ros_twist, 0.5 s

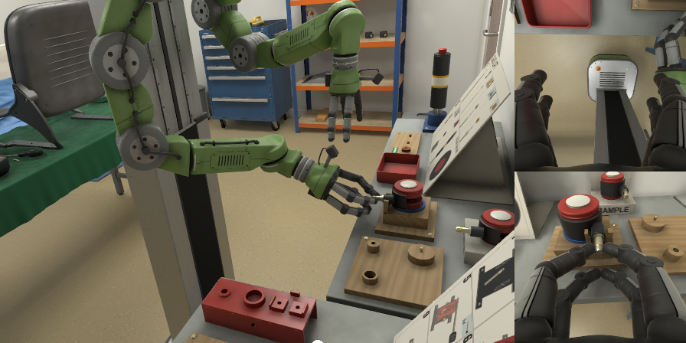R 450 -48 48, 91 -2 -41, -3 -100 0, 8, tips 18 -13 147, 18 11 147, -18 7 145, -18 -7 145. L 360 118 168, 0 0 -100, 0 -100 0, 126, tips 18 74 147, 18 -74 147, -18 -74 147, -18 74 147. Base. Camera 601 -855 536, -42 80 -43, 90 42 -11

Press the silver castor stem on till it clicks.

right_twist: {linear: {x: -0.062, y: 0.002, z: 0.025}, angular: {x: 0.00, y: 0.00, z: 0.00}}
right_gripper: {position: 0.018}
right_thumb: {thumb_x: 0.000, thumb_y: -0.016, thumb_z: 0.000}
right_index: {index_x: 0.000, index_y: 0.019, index_z: 0.001}
right_middle: {middle_x: 0.000, middle_y: 0.019, middle_z: 0.001}
right_ring: {ring_x: 0.000, ring_y: -0.021, ring_z: 0.001}
left_twist: {linear: {x: 0.000, y: 0.000, z: 0.000}, angular: {x: 0.00, y: 0.00, z: 0.00}}
left_gripper: {position: 0.126}
left_thumb: {thumb_x: 0.000, thumb_y: 0.000, thumb_z: 0.000}
left_index: {index_x: 0.000, index_y: 0.000, index_z: 0.000}
left_middle: {middle_x: 0.000, middle_y: 0.000, middle_z: 0.000}
left_ring: {ring_x: 0.000, ring_y: 0.000, ring_z: 0.000}
cmd_vel: {linear: {x: 0.000, y: 0.000}, angular: {z: 0.000}}
